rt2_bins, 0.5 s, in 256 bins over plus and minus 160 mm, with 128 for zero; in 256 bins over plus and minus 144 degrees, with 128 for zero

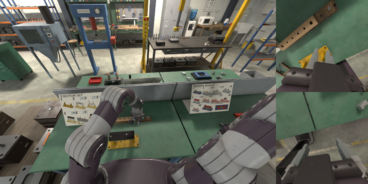R 239 -500 258, 0 0 -100, 0 -100 0, 94. L 423 -8 153, 0 0 -100, -65 -76 0, 26. Base. Camera 24 -4 861, 72 -1 -69, -2 -100 0

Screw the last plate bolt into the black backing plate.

0 128 128 128 128 128 128 0 162 97 116 128 128 174 184 128 128 128
